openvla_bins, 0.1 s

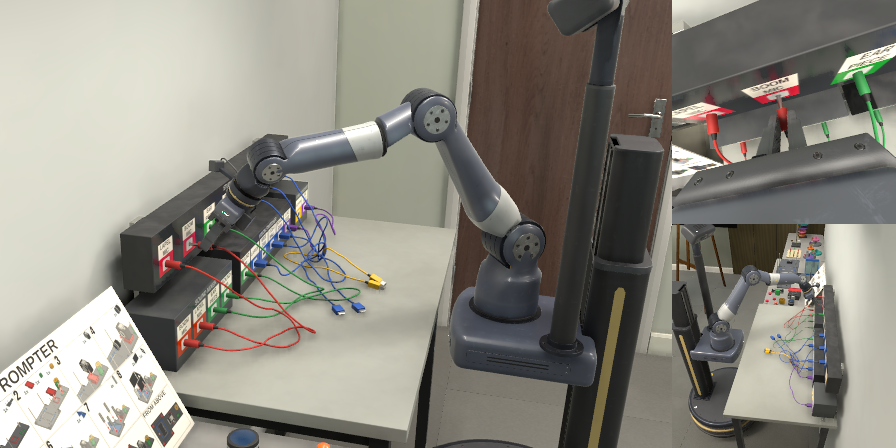R -262 38 1527, -58 71 39, 22 -33 92, 12. Base. Camera 758, 3 -94 -34

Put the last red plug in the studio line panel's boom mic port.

124 128 129 128 128 128 0 128 128 128
